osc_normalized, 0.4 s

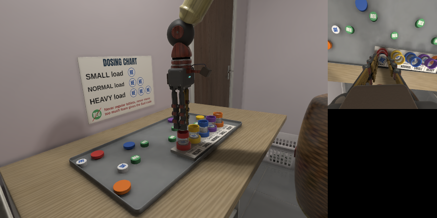R 484 247 114, 0 0 -100, 26 -97 0, 30. Camera 108 681 316, 71 -66 -26, -69 -72 -5

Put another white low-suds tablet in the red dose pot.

[-0.003, 0.001, -0.079, -0.003, 0.005, 0.001, 0.34]
